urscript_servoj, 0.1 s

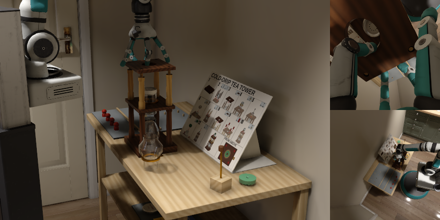R joints 12 -1 125 -2 56 -86, 443 -87 339, 0 -3 -100, 26 96 -2, 55, tips 0 -38 147, 95 -31 143, 21 27 146, -21 27 146, -89 -29 145. Torso joints 682. Base. Camera -581 -1522 715, 59 75 -31, 79 -62 0
servoj([0.2090, -0.0197, 2.1794, -0.0285, 0.9717, -1.4967])
rq_move(167)
set_thumb([0.000, -0.038, 0.147])
set_index([0.095, -0.031, 0.143])
set_middle([0.021, 0.027, 0.146])
set_ring([-0.021, 0.027, 0.146])
set_little([-0.089, -0.029, 0.145])
set_torso([0.682])
set_base([0.000, 0.000, 0.0000])

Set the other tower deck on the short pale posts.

servoj([0.2064, -0.0136, 2.1877, -0.0322, 0.9579, -1.4915])
rq_move(192)
set_thumb([0.000, -0.019, 0.139])
set_index([0.100, -0.033, 0.139])
set_middle([0.025, 0.016, 0.144])
set_ring([-0.025, 0.015, 0.143])
set_little([-0.090, -0.029, 0.145])
